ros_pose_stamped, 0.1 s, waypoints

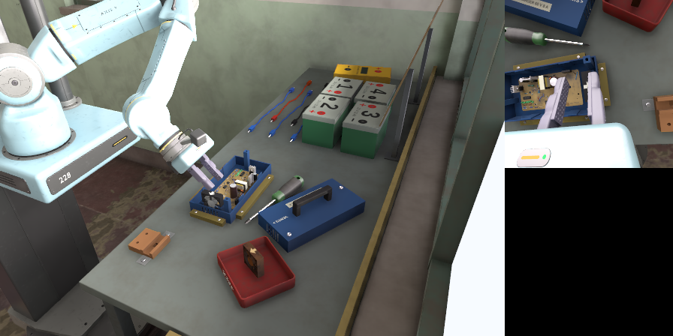R 514 54 92, 72 1 -70, 2 -100 0, 28. Camera 916 -495 582, -39 73 -56, 89 45 -4
pose: {position: {x: 0.5142, y: 0.0537, z: 0.0921}, orientation: {x: -0.921, y: -0.008, z: -0.389, w: 0.003}}
gripper: {position: 0.0275}

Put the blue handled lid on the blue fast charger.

pose: {position: {x: 0.5440, y: 0.0627, z: 0.1181}, orientation: {x: -0.919, y: -0.072, z: -0.387, w: 0.030}}
gripper: {position: 0.0344}
